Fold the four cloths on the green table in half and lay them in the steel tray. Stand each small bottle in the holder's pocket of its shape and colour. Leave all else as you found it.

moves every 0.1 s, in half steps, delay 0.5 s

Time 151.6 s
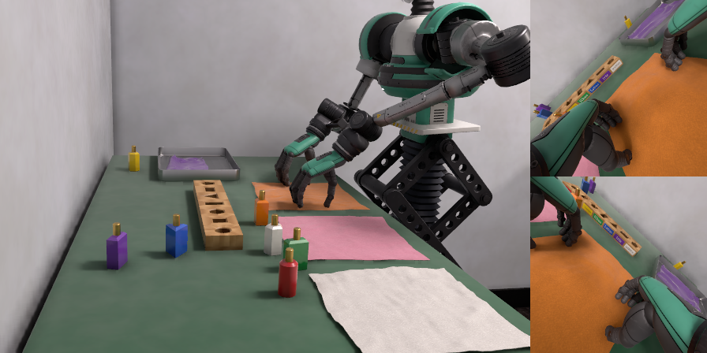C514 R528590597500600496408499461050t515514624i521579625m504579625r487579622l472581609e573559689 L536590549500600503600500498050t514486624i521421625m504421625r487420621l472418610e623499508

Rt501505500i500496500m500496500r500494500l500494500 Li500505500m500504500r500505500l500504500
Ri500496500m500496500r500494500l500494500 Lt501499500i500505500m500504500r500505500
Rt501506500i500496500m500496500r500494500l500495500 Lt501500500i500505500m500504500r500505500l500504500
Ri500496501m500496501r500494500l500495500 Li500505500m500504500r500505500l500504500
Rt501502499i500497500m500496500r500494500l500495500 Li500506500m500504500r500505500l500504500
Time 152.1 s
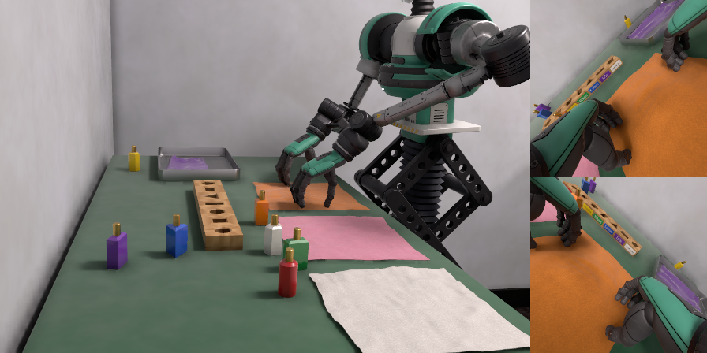C514 R528590597500600496408499461045t514516624i521575625m504576625r487575622l472575609e573559689 L536590549500600503600500498045t514485624i521425625m504424625r487425621l472421610e623499508

Rt501502500i500496500m500495500r500494500l500495500 Li500506499m500504500r500505500l500505500
Ri500494500m500495500r500494500l500495500 Li500507499m500504500r500505500l500505500
Rm500495500r500494499l500495500 Li500502499m500504500r500505500l500506500
Ri500495500m500495500r500494499l500495500 Li500499500m500504500r500505500l500506500
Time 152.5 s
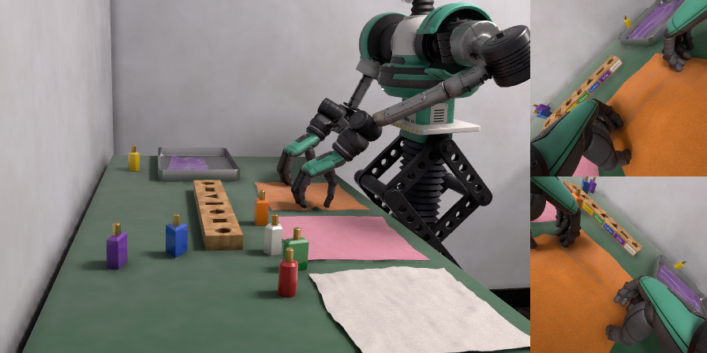C514 R528590597501600496408499461040t514516625i521570625m504572625r487567622l472568609e573559689 L536590549500600503600500498041t514485624i521430626m504429625r487431621l472425610e623499508

Ri500494500m500495500r500494500l501495500 Lm500504500r500505500l500506500
Ri500494500m500495500r500495500l501495500 Lm500504500r500505500l500506500
Ri500494500m500495500r500495500l500495500 Lm500504500r500505500l501506500
Ri500494500m500494500r500495500l500495500 Lm500505500r500505500l501506500
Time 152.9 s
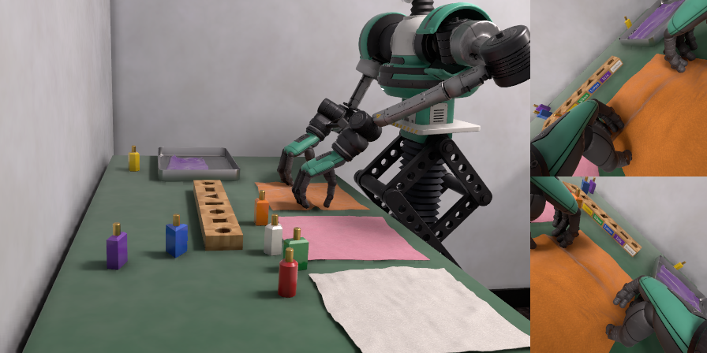C514 R527590596500600496408499461034t515517624i521565625m504568625r487559622l472562609e573559689 L536590549500600503600500498036t514486624i521436625m504434625r487438621l472431610e623499508

Ri500494500m500494500l500495500 Lr500505500l500506500
Ri500493499m500494500 Lm500505500r500505500l500506499
Rt500505499m500499499r501500499l500499500 Lm500505500r500505500l500506499
Rt501522496i499491497m500495498 Lm500505500
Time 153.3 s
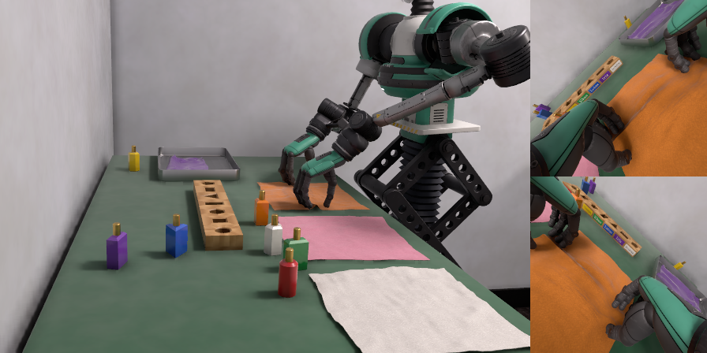C514 R527590596500600496408499461028t515517625i521558626m504563626r487552622l473556609e573559689 L536590549500600503600500498035t514486624i521435625m504437625r487444622l472439610e623499508

Rt502536490i498485493m500491496 Lm500505500l500503500
Rt504543483i498481490m500488495r500499500 Lm500505500
Rt504535484i497480489m500489496r500498500l500499500 Lm500505500
Lm500505500
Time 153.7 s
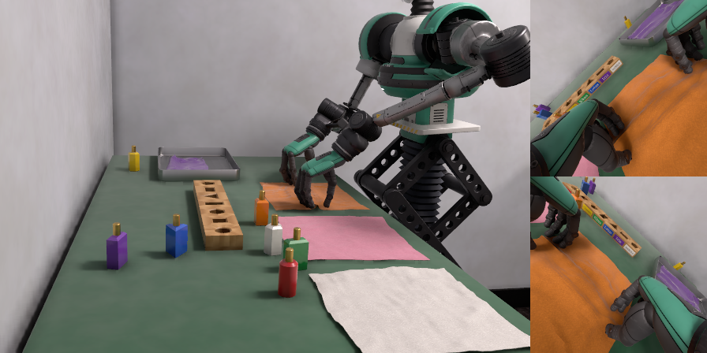C514 R527590596500600496408498461023t515517625i521551626m504559626r487548622l472550609e573559689 L536590549500600503600500498033t514486624i521435625m504441625r487450622l472447610e623499508

Rt504531485m501491496 L501506498501500498500m500505500
Rt504529486m502490496 Lt501485499i500503499m500501499r500494500l500494500
Rm502489495 Lt502470494i499511497m500504497
Rt504527486 Lt504458486i499519493m500508495r500496500l500496500
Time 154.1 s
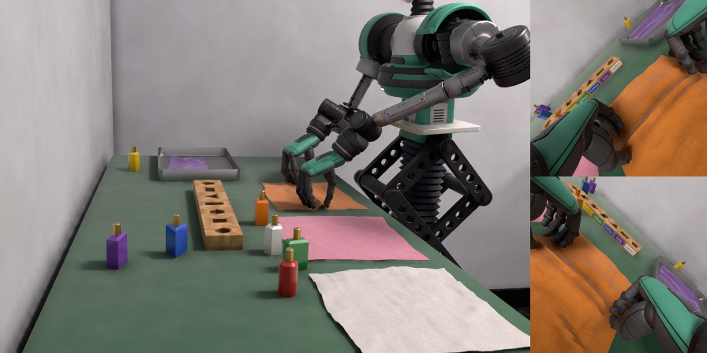C514 R528590596500600496408498461001t516533623i522547625m504552623r488549621l472550609e573559689 L536590549500600503600500498030t514486624i521435625m504447625r487453622l472451609e623499508

Rm499489494 Lt504462484i499518493m501509495r500501500l500500501
Lt503476488i499513495m501510496r500503500l500503500
Rt504526486 Lt502477489r500503500
Rt504527487 Li500514495r500503500l500503500
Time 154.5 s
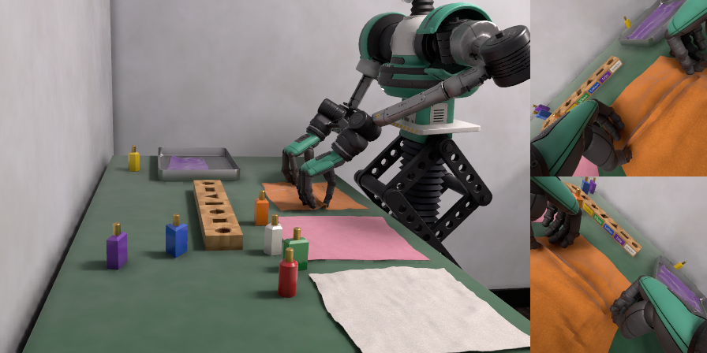C514 R528590596500600496408499461000t516541621i522550626m504551624r488547621l472549609e573559689 L536590549500600504600500497025t515483624i521436625m504451625r487452622l472450609e623499508

Rm503492497 Lt502475488i500516494l500503500
Rt504526486 L502504499500500500500
Rt504526486m502491496 Lt502474487i500517493r500501500
Rt503527485
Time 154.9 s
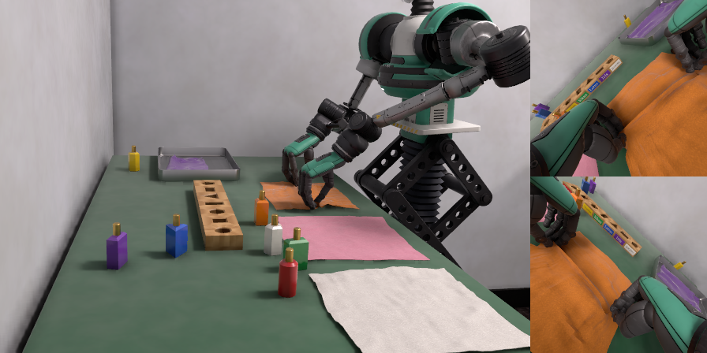C514 R528590596500600496408499461000t516542620i522550626m502549624r488547621l472549609e573559689 L536591549501600503600499498000t518460620i520445622m507454623r487450622l472447610e623499508

L499504498i502518492
Lt500474487i497519492
L499504498m500503499
Lt501476487
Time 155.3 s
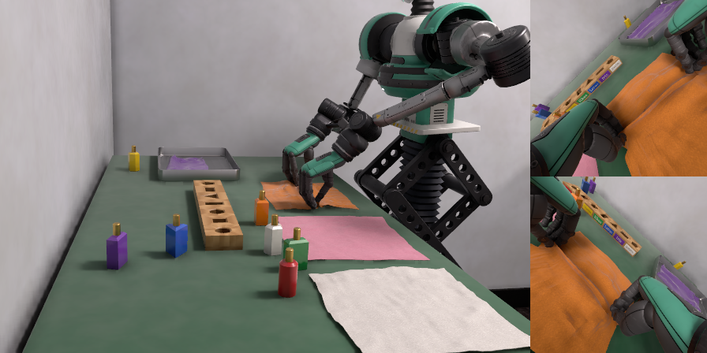C514 R528590597500600496408499461000t517543621i522551626m507549625r488547621l472549609e573559689 L536591549500600504600500497000t517459621i517446624m505455624r487452622l472451609e623499508

Lt501475486i501521491
Lm500503498
Rm497490494
hold
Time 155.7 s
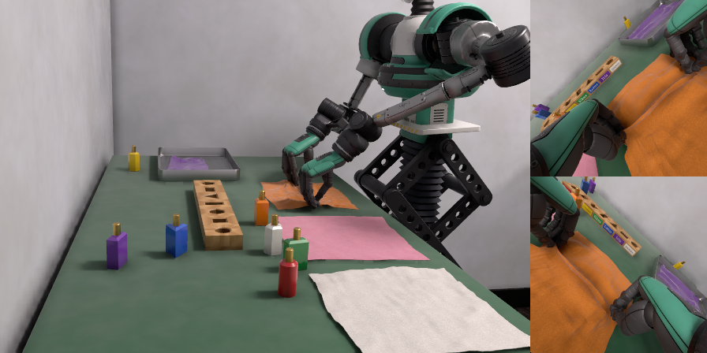C514 R528590597500600496408499461000t518543621i522551626m508549625r488547621l472549609e573559689 L536591549500600504600500497000t519456620i518445624m505460621r487453622l472451609e623499508

Rm499490494
Lt500474486
hold
Li498521490
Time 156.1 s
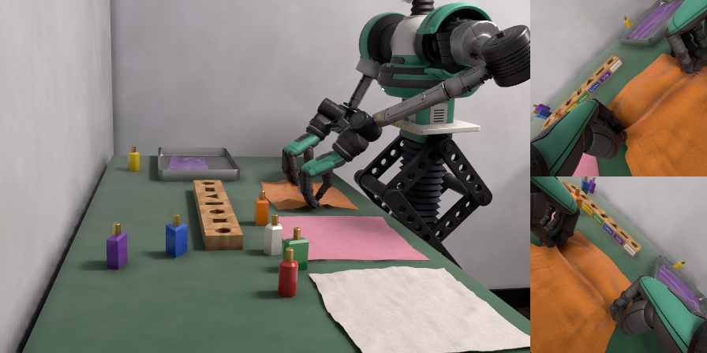C514 R528590597500600496408499461000t518543621i522551626m508549625r488547621l472549609e573559689 L536591549500600503600500498000t520456621i521445625m505461621r487453622l472451609e623499508

hold
hold
hold
R498504501 L501504502
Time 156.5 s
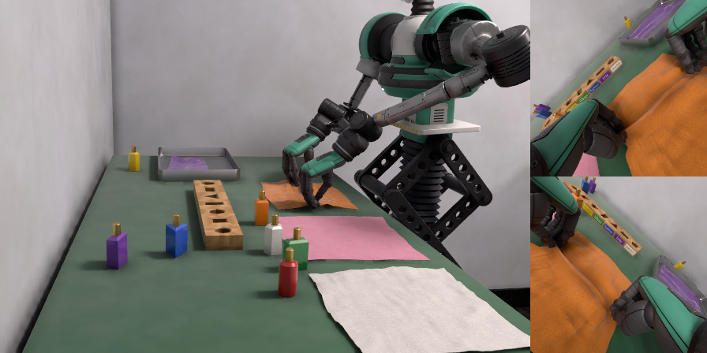C514 R528590596500600496408499461000t516544621i522551626m503546624r488547621l472549609e573559689 L536590548500600503600500498000t521456621i522445625m505462620r487453622l472451609e623499508

R498502501 L501502502
R498500501 L500498500
R498498501 L500496500
R500492500 L500492500
R501486502 L500488500
R501484502 L500484500
R500482500 L500480500
R499480498 L500480500
R500480500 L500480500
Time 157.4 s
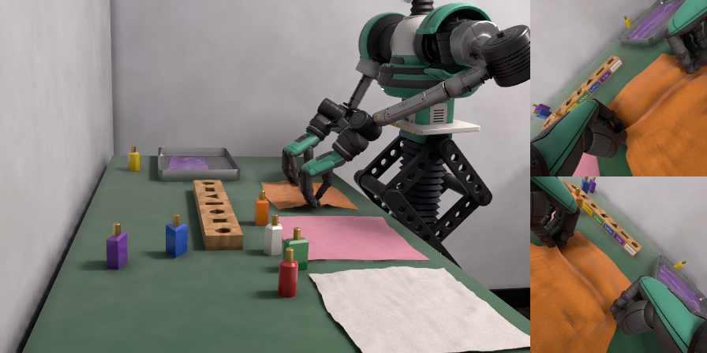C514 R528590597500600497408499461000t516545620i522550626m503546623r488547621l472549609e573559689 L536590549501600504600499498000t521455621i522445625m505462620r487453622l472451609e623499508

R500480500 L500480500
R500482500 L500482500
R500488500 L500488500
hold
